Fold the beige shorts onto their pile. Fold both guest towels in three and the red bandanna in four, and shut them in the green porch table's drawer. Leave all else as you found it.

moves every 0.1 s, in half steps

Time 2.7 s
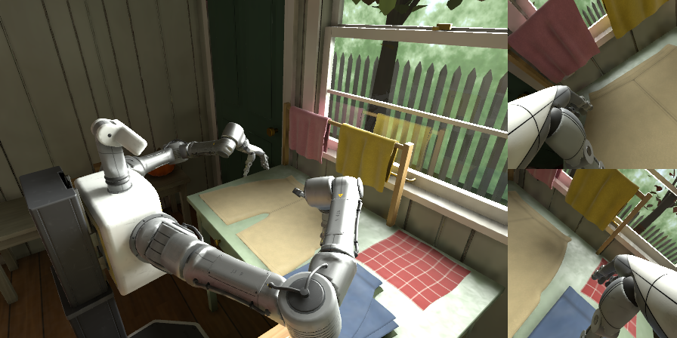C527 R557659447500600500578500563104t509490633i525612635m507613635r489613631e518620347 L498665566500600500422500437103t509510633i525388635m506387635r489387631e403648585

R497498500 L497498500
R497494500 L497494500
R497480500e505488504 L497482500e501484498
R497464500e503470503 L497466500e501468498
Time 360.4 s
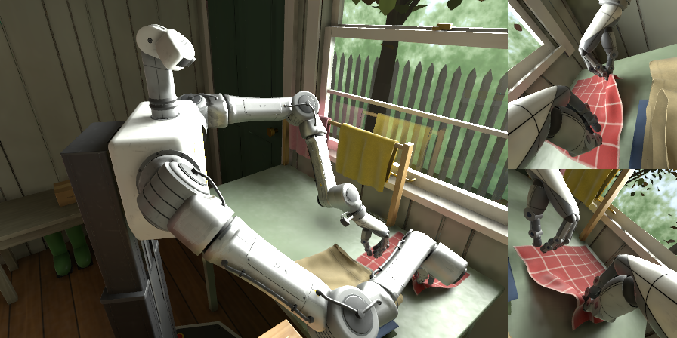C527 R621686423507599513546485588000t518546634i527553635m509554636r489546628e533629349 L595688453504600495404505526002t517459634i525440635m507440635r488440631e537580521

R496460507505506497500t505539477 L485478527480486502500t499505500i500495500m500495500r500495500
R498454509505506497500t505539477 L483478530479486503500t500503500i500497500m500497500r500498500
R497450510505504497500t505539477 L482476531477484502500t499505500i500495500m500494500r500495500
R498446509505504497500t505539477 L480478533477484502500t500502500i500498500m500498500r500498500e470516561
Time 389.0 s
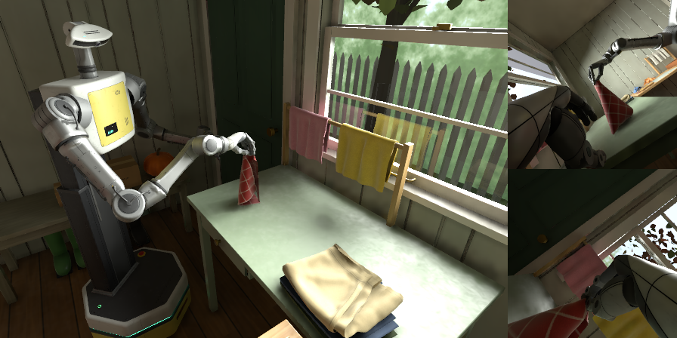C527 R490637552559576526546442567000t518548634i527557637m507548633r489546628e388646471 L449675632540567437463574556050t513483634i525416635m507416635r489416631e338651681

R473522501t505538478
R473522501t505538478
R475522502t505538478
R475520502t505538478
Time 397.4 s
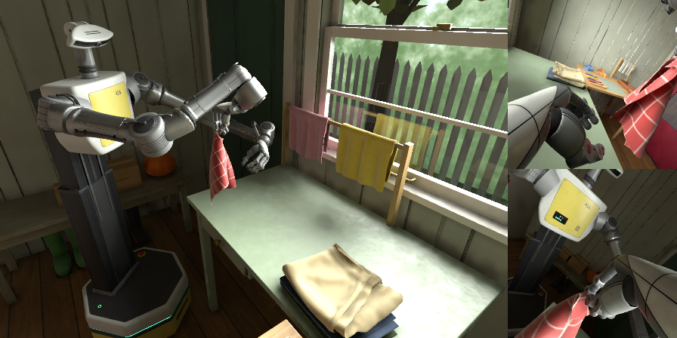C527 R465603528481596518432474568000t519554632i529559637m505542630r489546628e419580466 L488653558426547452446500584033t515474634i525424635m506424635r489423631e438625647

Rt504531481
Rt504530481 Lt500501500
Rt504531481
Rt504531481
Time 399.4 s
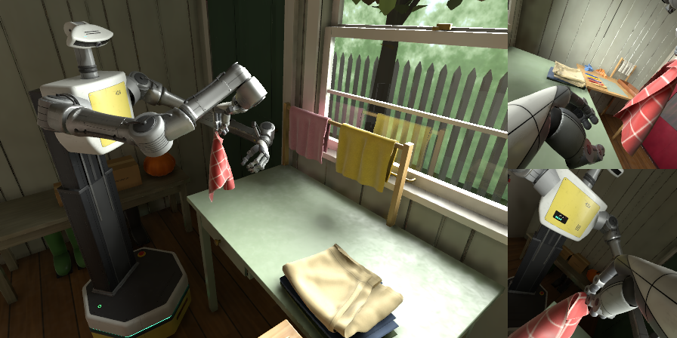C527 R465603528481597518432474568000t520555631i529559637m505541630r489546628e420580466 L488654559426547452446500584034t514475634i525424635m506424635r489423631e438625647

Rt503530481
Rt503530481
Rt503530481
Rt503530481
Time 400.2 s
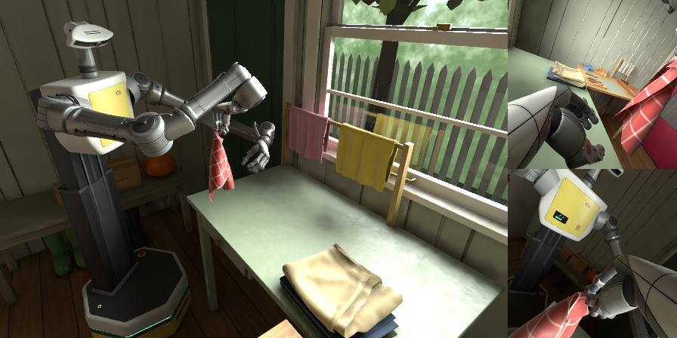C527 R465603528481597518432474568000t520555631i529559637m505541630r489546628e420580466 L488654559426547452446500584034t514475634i525424635m506424635r489423631e438625647

Rt503530481
Rt503530481
Rt503530481
Rt503530481
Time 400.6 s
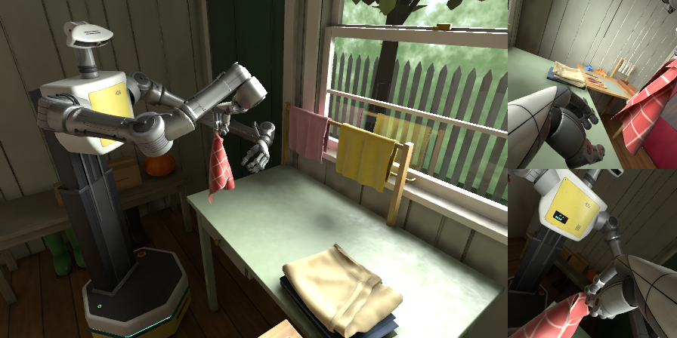C527 R465603528481597518432474568000t520555631i529559637m505541630r489546628e420580466 L488654559426547452446500584034t514475634i525424635m506424635r489423631e438625647

Rt503530481
Rt503530481
Rt503530481
Rt503530481
Rt503530481
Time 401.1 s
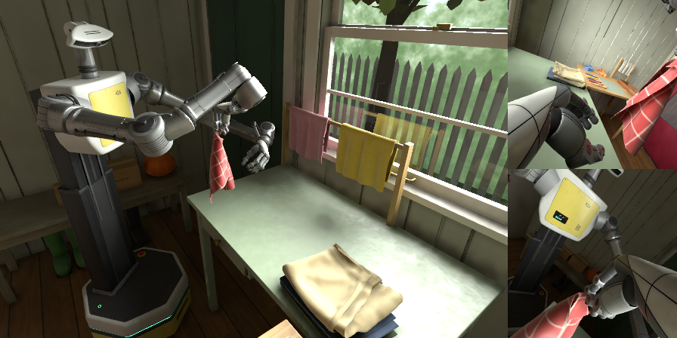C527 R465603528481597518432474568000t520555631i529559637m505541630r489546628e420580466 L488654559426547452446500584034t514475634i525424635m506424635r489423631e438625647

Rt503530481
Rt503530481
Rt503530481
Rt503530481
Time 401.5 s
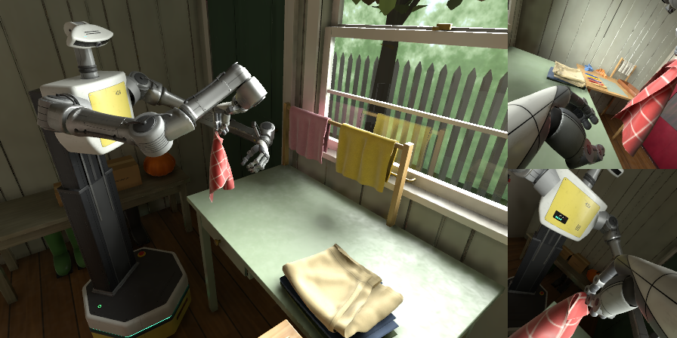C527 R465603528481597518432474568000t520555631i529559637m505541630r489546628e420580466 L488654559426547452446500584034t514475634i525424635m506424635r489423631e438625647

Rt503530481
Rt503530481
Rt503530481
Rt503530481
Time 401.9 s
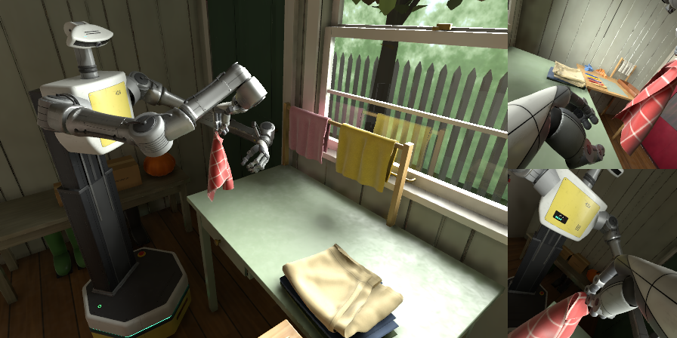C527 R465603528481597518432474568000t520555631i529559637m505541630r489546628e420580466 L488654559426547452446500584034t514475634i525424635m506424635r489423631e438625647

Rt503530481
Rt503530481
Rt503530481
Rt503530481
Rt503530481 L495498493m500499500
Rt503530481 L494498485500498500500
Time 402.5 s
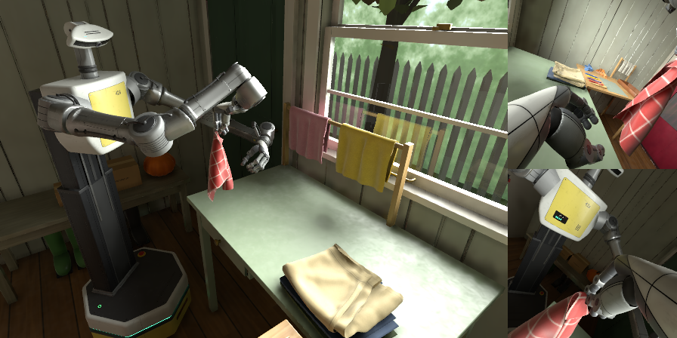C527 R465603528481597518432474568000t520555631i529559637m505541630r489546628e419580466 L488654558426547452445500584035t514475634i525424635m506424635r489424631e438625646

Rt503530481 L495498478
Rt503530481 L496498471500496500500
Rt503530481 L494498464t500501500r500499500
Rt503530481 L492498460500496500500
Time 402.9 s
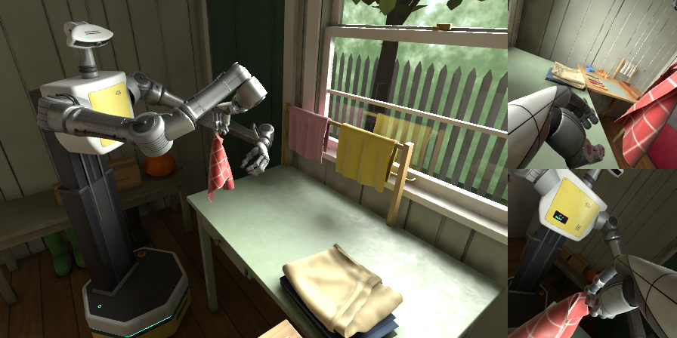C527 R465603528481597518432474568000t520555631i529559637m505541630r489546628e420580466 L487654551427547450444500583035t514475634i525424635m506423635r489423631e438626644

Rt503530481 L493498458i500499500
Rt503530481 L493498458501496498500
Rt503530481 L491498458
Rt503530481 L488498459500496500500
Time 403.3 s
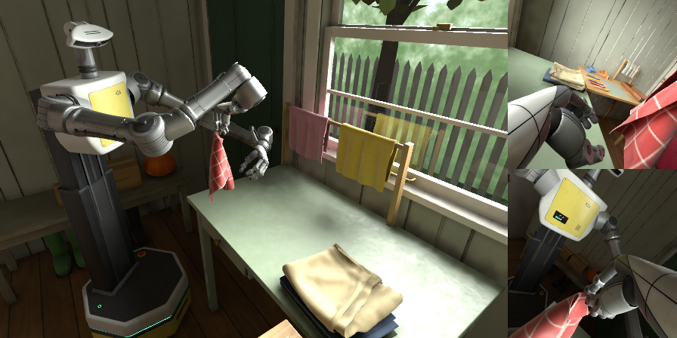C527 R465603528481597518431474568000t520555631i529559637m505541630r489546628e420580466 L486654542428547449442500581036t514476634i525423635m506423635r489423631e439626640

Rt503530481 L488498461m500499500r500499500
Rt503530481 L487500468500496500500
Rt503530481 L483500473
Rt503530481 L478502479
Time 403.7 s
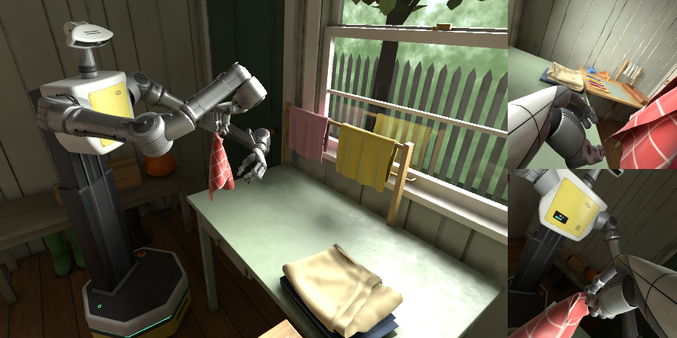C527 R465603528481597518431474568000t520555631i529559637m505541630r489546628e420580466 L484654535429547447440500580037t514475634i525423635m507422635r489422631e439628638

Rt503530481 L476502482
Rt503530481 L473504483
Rt503530481 L473504483
Rt503530481 L471506481
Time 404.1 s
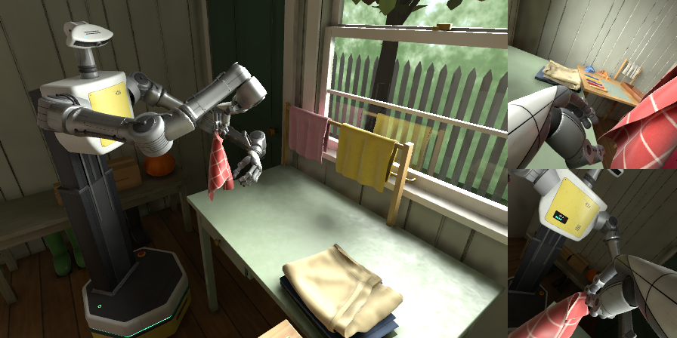C527 R465603528481597518432474568000t520555631i529559637m505541630r489546628e419580466 L479655532429547447440500580037t514476634i525423635m507422635r489422631e438630638

Rt503530481 L473506483t500499500m500501500r500501500
Rt503530481 L473506483t500495500i500502500m500502500
Rt503530481 L476504482t500499500i500500501m500501500
Rt503530481 L477504484t500502500e492514488
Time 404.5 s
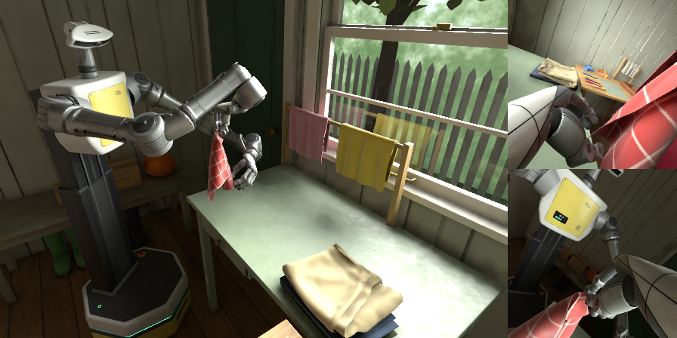C527 R465603528481597518432474568000t520555631i529559637m505541630r489546628e420580466 L473657528429547447440500580033t515473634i525423636m506424635r489423631e436632638

Rt503530481 L479502488t500503500i501500500
Rt503530481 L482502490i500501499
Rt503530481 L488502493
Rt503530481
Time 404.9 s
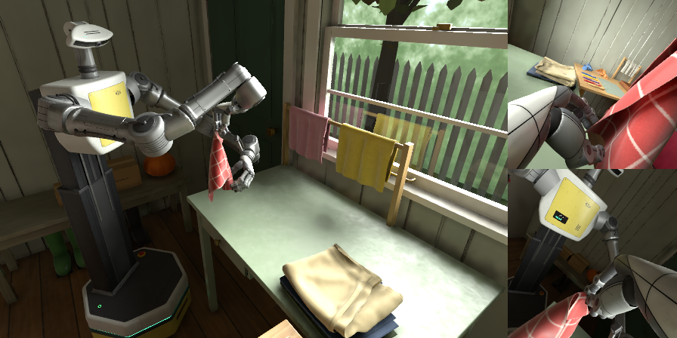C527 R465603528481597518432474568000t520555631i529559637m505541630r489546628e420580466 L471658526429547447440500580035t514475634i525424635m506424635r489423631e435633638

Rt503530481
Rt503530481 L497498500
Rt503530481
Rt503530481
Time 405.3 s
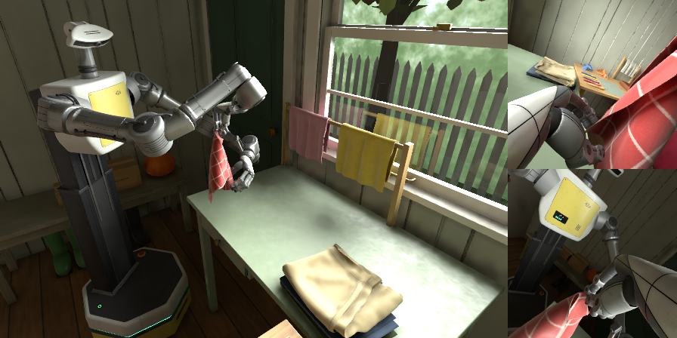C527 R465603528481597518432474568000t520555631i529559637m505541630r489546628e419580466 L471658526429547447440500580035t514475634i525424635m506424635r489423631e435634638

Rt503530481
Rt503530481
Rt503530481
Rt503530481 Lm500501500r500502500
Rt503530481 L498498499m500501500r500503500
Rt503530481 Lt500493499i500503499m500502499r500505500
Rt503530481 L498496496t500500501i500499500m500501500r500501500
Rt503530481 Lt500498501i500502501m500504501r500503500
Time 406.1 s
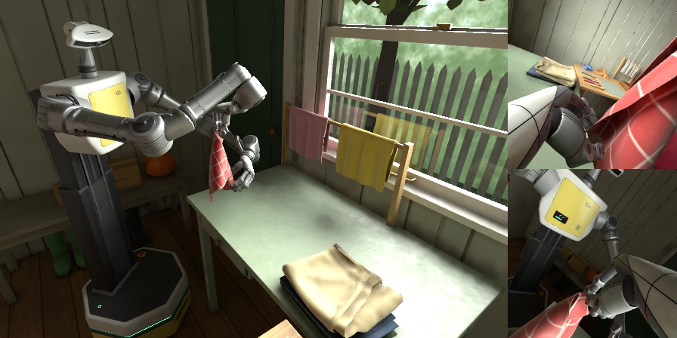C527 R465603528481597518432474568000t520555631i529559637m505541630r489546628e420580466 L471658526429547447440500580031t515472634i525425634m506425635r489427631e435633637

Rt503530481 L500496497t500498501i500505501m500504501r500505500
Rt503530481 Lt501495500i500509500m500505500
Rt503530481 Lt501494500i500506500m500506500r500505500
Rt503530481 L500498497t501495500i500505500m500506500r500505500
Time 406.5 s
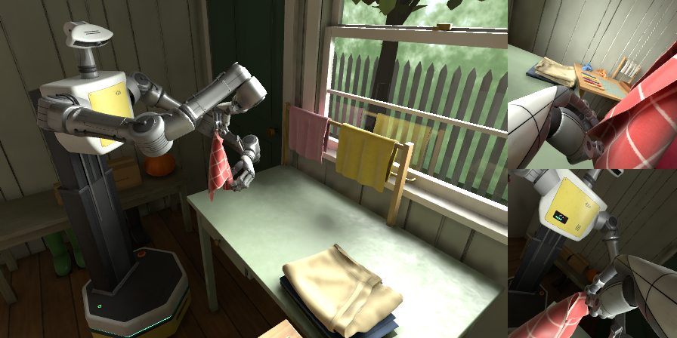C527 R465603528481597518432474568000t520555631i529559637m505541630r489546628e420580466 L471658525429547447440500580021t515469634i525432635m506431636r489432631e435633637

Rt503530481 Lt501495500i500505500m500506500r500505500
Rt503530481 L500496497t501495500i500505500m500506500r499505500
Rt503530481 Lt501495500i500505500m500506500r499506500
Rt503530481 L498496499t501495500i500505500m500506500r500506500
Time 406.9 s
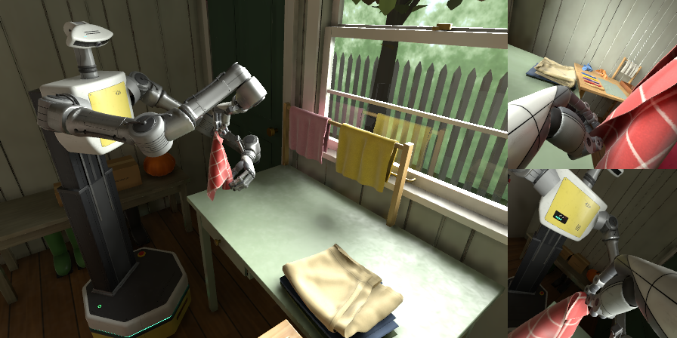C527 R465603528481597518432474568000t520555631i529559637m505541630r489546628e420580466 L472657525429547447440500580008t516462635i525438636m506439636r488439632e436633636

Rt503530481 Lt501495500i500506500m500506499r500506500
Rt503530481 Lt501495500i500506500m500506499r500506500
Rt503530481 Lt501495500i500506500m500506500r500506500
Rt503530481 Lt501494500i500507499
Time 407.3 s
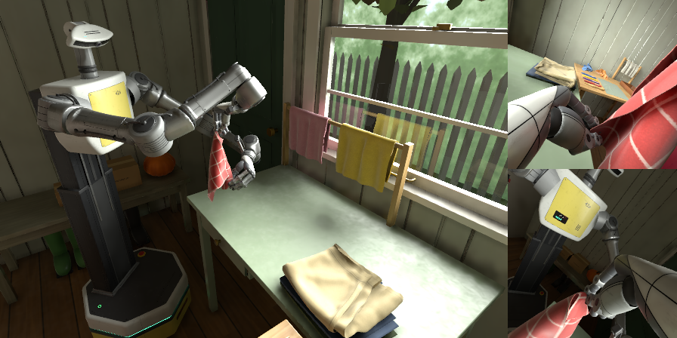C527 R465603528481597518432474568000t520555631i529559637m505541630r489546628e420580466 L472657525429547447440500580000t517459635i525443636m507444636r488446632e436633636

Rt503530481 Lt501494498i499505498m500503498
Rt503530481 Lt503476491i497513495m499509495
Rt503530481 Lt505462482i494520491m499514493
Rt503530481 Lt506454475i492525487m499516492
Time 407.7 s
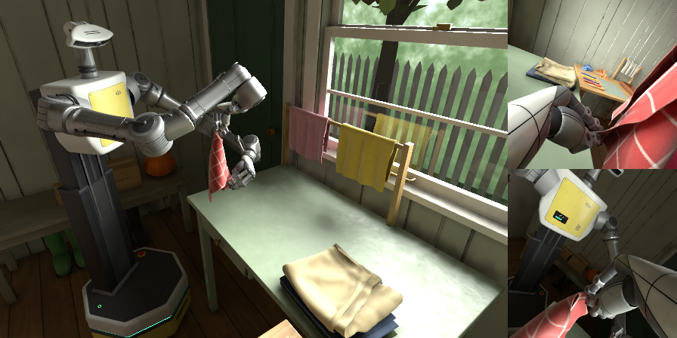C527 R465603528481597518432474568000t520555631i529559637m505541630r489546628e420580466 L472657525429547447440500580000t517458635i526447635m508445637r489449632e436633636

Rt503530481 Lt506455475
Rt503530481 Lt506455475
Rt503530481 Lt506457476m500513492
Rt503530481 Lt506458476
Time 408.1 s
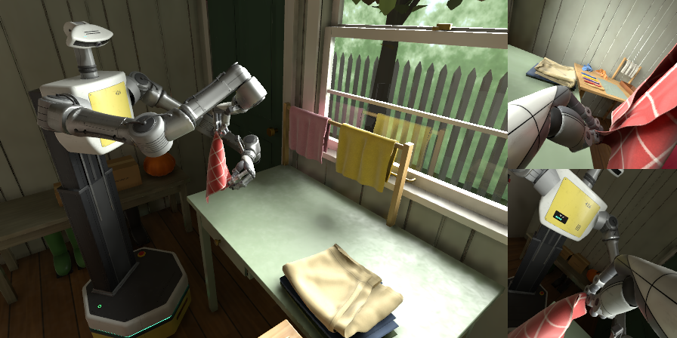C527 R465603528481597518431474568000t520555631i529559637m505541630r489546628e419580466 L472657525429547447440500580000t518455635i526446636m505449636r489449632e436633636

Rt503530481 Lt506458476
Rt503530481 Lt506458476i491525487
Rt503530481 Lt506458476
Rt503530481 Lt506458476
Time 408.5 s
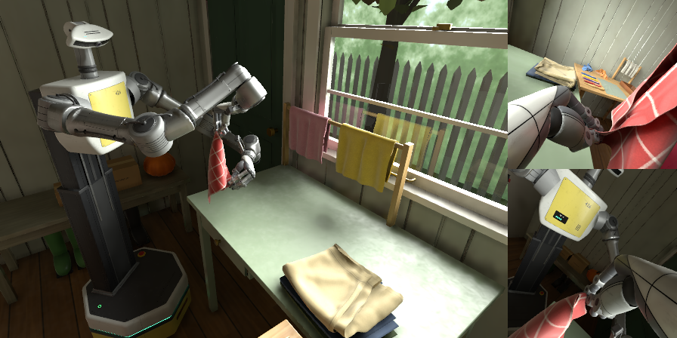C527 R465603528481597518431474568000t520555631i529559637m505541630r489546628e419580466 L472657525429547447440500580000t518455635i527446636m506449636r489449632e436633636

Rt503530481 Lt506458476
Rt503530481 Lt506458476
Rt503530481 Lt506458476
Rt503530481 Lt506458476
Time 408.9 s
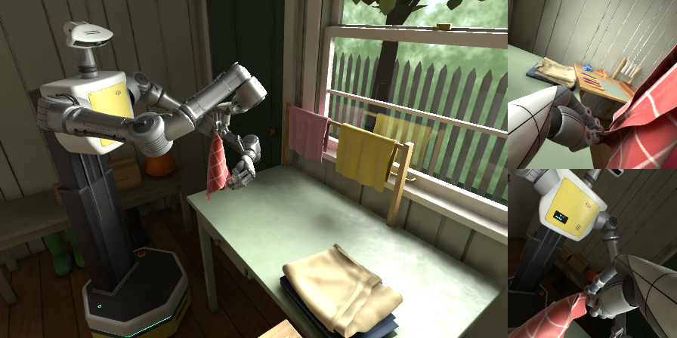C527 R465603528481597518431474568000t520555631i529559637m505541630r489546628e419580466 L472657525429547447440500580000t518455635i527446636m506449636r489449632e436633636

Rt503530481 Lt506458476
Rt503530481 Lt506458476
Rt503530481 Lt506458476
Rt503530481 Lt506458476
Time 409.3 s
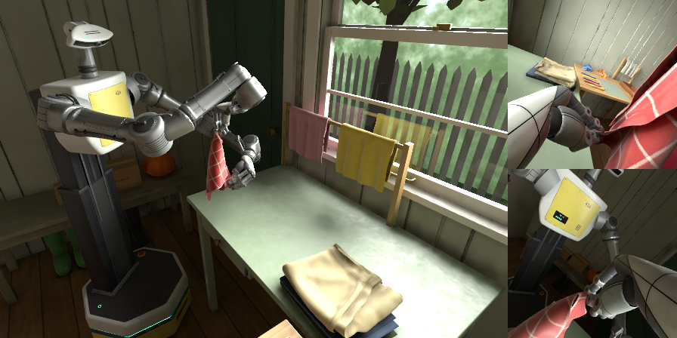C527 R465603528481597518431474568000t520555631i529559637m505541630r489546628e419580466 L472657525429547447440500580000t518455635i527446636m506448636r489449632e436633636

Rt503530481 Lt506458476
Rt503530481 Lt506458476
Rt503530481 Lt506458476
Rt503530481 Lt506458476
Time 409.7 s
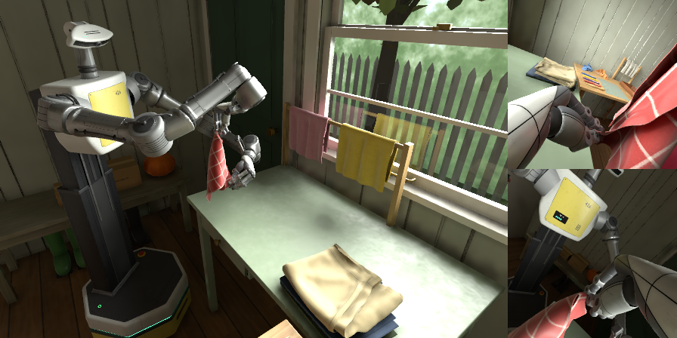C527 R465603528481597518431474568000t520555631i529559637m505541630r489546628e419580466 L472657525429547447440500580000t518455635i527446636m506448636r489449632e436633636

Rt503530481 Lt506458476
Rt503530481 Lt506458476
Rt503530481 Lt506458476
Rt503530481 Lt506458476
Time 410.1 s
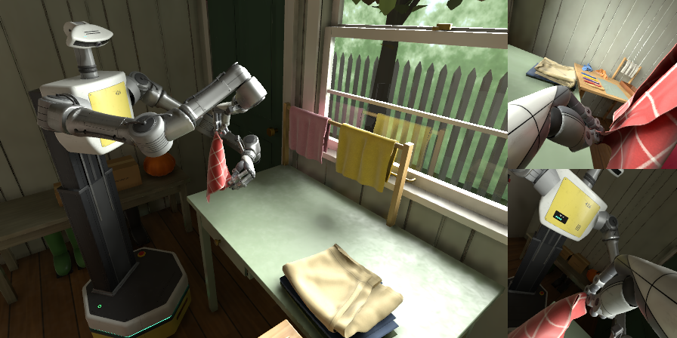C527 R465603528481597518431474568000t520555631i529559637m505541630r489546628e419580466 L472657525429547447440500580000t518455635i527446636m506448636r489449632e436633636

Rt503530481 Lt506458476
Rt503530481 Lt506458476
Rt503530481 Lt506458476
Rt503530481 Lt506458476
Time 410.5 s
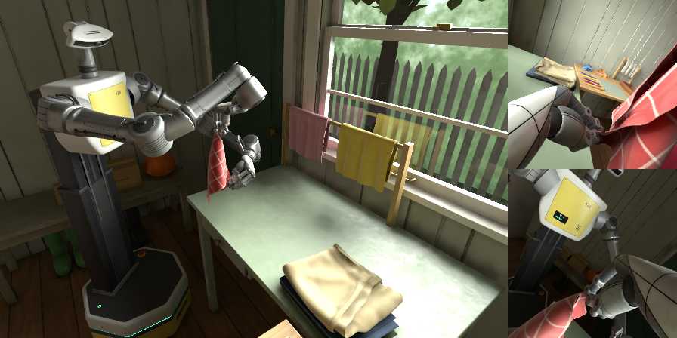C527 R465603528481597518431474568000t520555631i529559637m505541630r489546628e419580466 L472657525429547447440500580000t518455635i527446636m506448636r489449632e436633636

Rt503530481 Lt506458476
Rt503530481 Lt506458476
R496498499501502498500t503530481 L498498499500500497500t506458476
R494498498503512500500t503530481 L502496501502500494500t506458476
R493500496502520501500t503530481 L503492505505500494500t506458476
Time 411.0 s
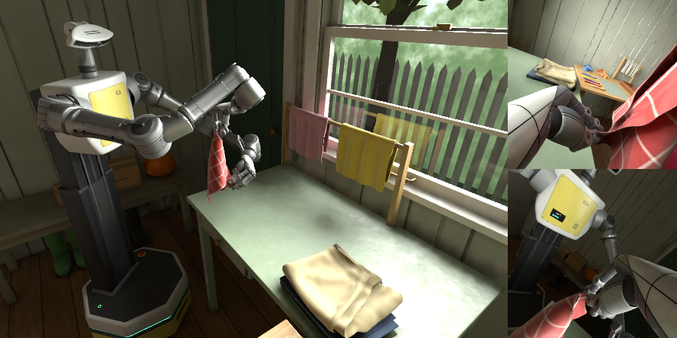C527 R465603528483596520436474572000t520555631i529560637m505541630r489546628e419581464 L472657525430549448440500580000t518455635i527446636m506448636r489449632e436632636

R490500494503524503500t503530481 L505490507506500492500t506458476
R488500493504524501500t503529481 L506490508505502491500t506458476
R488502493504524501500t503529481 L507490511505502491500t506458476
R488504493504524501500t503529481 L510490513506502492500t506458476
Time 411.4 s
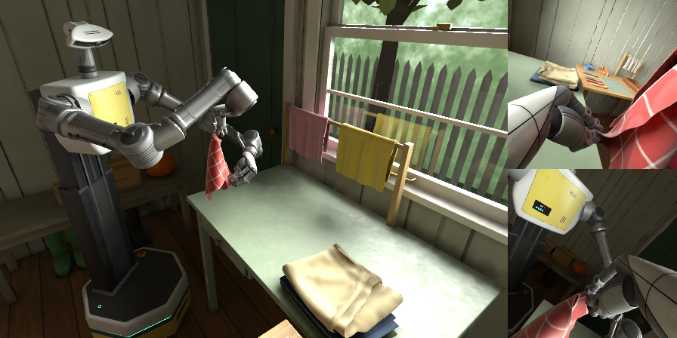C527 R463604527486596525450471581000t520556631i529560637m505541630r489546628e414584456 L474656527433555450441501581000t518455635i527446636m506448636r489449632e438629638

R488502493504526501500t503529481e475510461 L511486515506500492500t506458476
R488502493503526503500t503529482 L511486515506500492500t506458476
R486504491503524503500t503529482 L511486515506502492500t506458476
R485504493503524500500t503529482 L511486515506502492500t506458476
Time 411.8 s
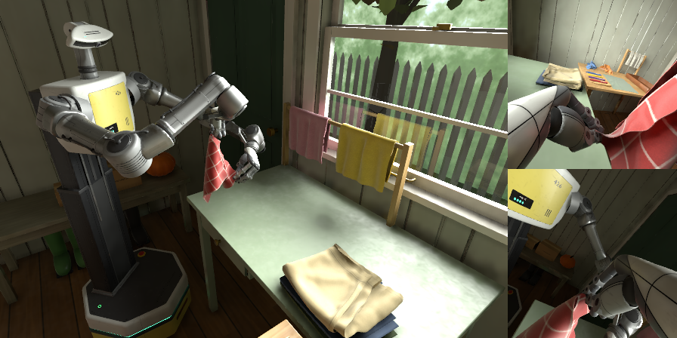C527 R461605526489595528464469588000t520556631i529560637m505541630r489546628e408586447 L477654530435560453441500581000t518455635i527446636m506448636r489449632e440625640

R486504491503524500500t503529482 L511486515505502491500t506458476
R485504493504524501500t503529482 L511486515505502491500t506458476
R485502493504524501500t503529482 L513486516506502492500t506458476
R486502491503524500500t503529482 L511486515506500492500t506458476
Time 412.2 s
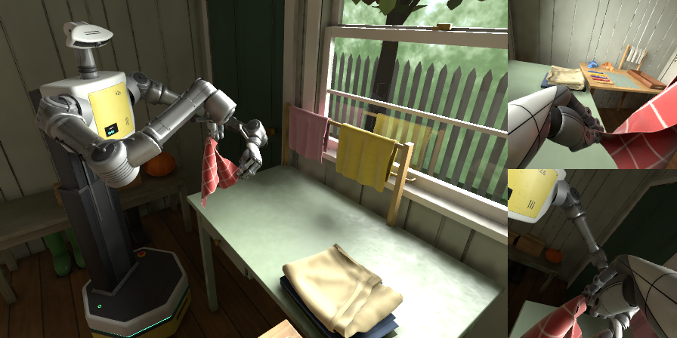C527 R459606524494595532481468593000t520557631i529560637m505541630r489546628e401589439 L480651534439566457442500582000t518455635i527446636m506448636r489449632e442620642

R487504494504524501500t503528482 L510486513505500491500t506458476
R487504494504526501500t503528482 L508486512505502491500t506458476
R487506494503526500500t503528482 L507484511508502491500t506458476
R487506494500526500500t503528482e465498471 L505482509508502491500t506458476
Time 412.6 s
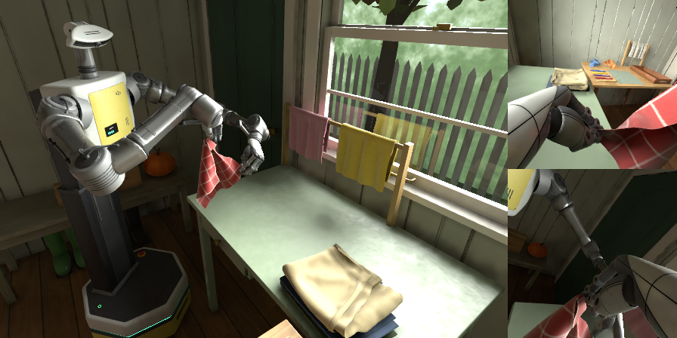C527 R457607523500594534501466594000t520557631i529560637m505541630r489546628e393591432 L483649536443573461443500582000t518455635i527446636m506448636r489449632e444616644

R487506494500528500500t503528482e466492472 L505480509506500490500t506458476
R487506494500528500500t503528482 L507480511506500490500t506458476
R485508496500528500500t503528482 L507480511506502490500t506458476
R488506495501528498500t503528482 L506478508506502490500t506458476
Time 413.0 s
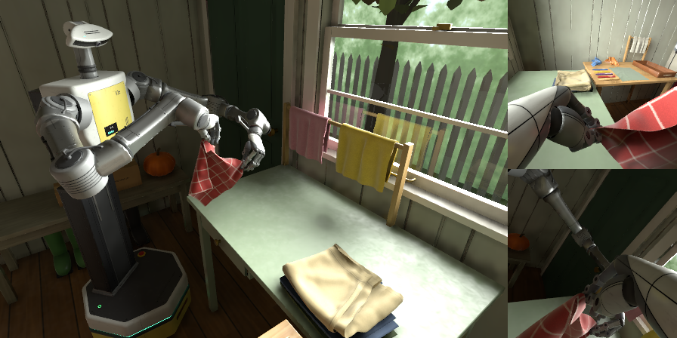C527 R455609522506594533518466592000t520557631i529560637m505541630r489546628e385589426 L485645538448578464443501582000t518455635i527446636m506448636r489449632e445611646

R487508494501528498500t503528482 L505480509508502491500t506458476
R485508496500528500500t503528482 L505478509508502491500t506458476
R485508496500528500500t503528482 L505478509506500490500t506458476
R487508497500528497500t503528482 L505478509506500490500t506458476
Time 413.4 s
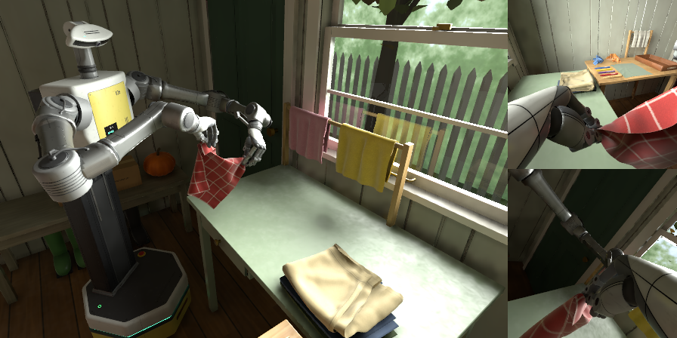C527 R453611520514594531540466585000t520557630i529560637m505541630r489546628e378587421 L487641541455584469444501583000t518455635i527446636m506448635r489449632e447605648

R487508497500526497500t503528482 L504478508506502490500t506458476
R487508497500526500500t503528482 L504478508505502491500t506458476
R488508495500528500500t503528482 L505478507508502491500t506458476
R488508498500528500500t503528482 L503480505508502491500t506458476e510462501
